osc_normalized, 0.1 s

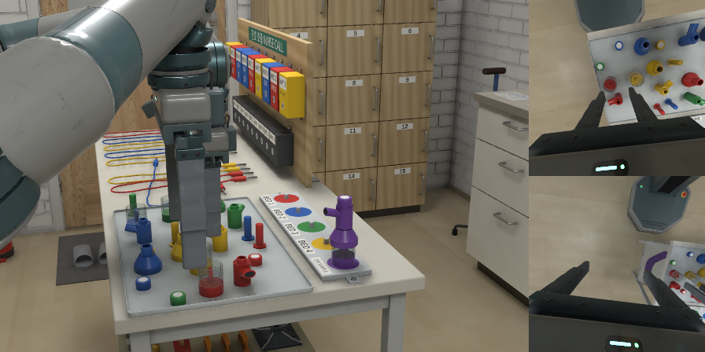R 446 -350 249, 0 0 -100, 0 100 0, 128. L 518 -20 123, 0 1 -100, 0 100 1, 56. Base. Camera 378 -1045 540, 21 93 -31, 97 -23 -1

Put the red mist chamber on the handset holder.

[0.000, 0.000, 0.000, 0.000, 0.000, 0.000, -1.00, -0.006, -0.021, -0.063, 0.000, 0.000, 0.000, 0.12, 0.000, 0.000, 0.000]
